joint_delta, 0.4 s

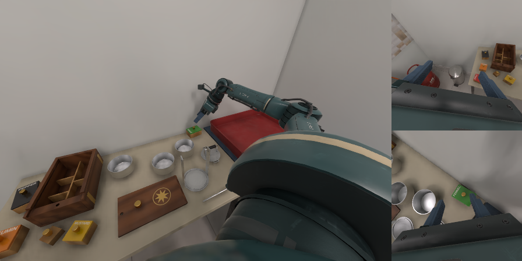R joints 41 80 -34 81 -79 67 -36, 505 -510 132, 49 28 -83, 49 -87 -1, 60. L joints 67 130 -22 141 -77 56 15, 316 372 404, 86 11 -50, -11 -92 -38, 110. Torso joints 324. Base. Head -46 36. Camera 90 -63 488, 56 -58 -59, -72 -69 0

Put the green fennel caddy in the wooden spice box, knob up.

R510500478560371454757500 L500500500500500500500500
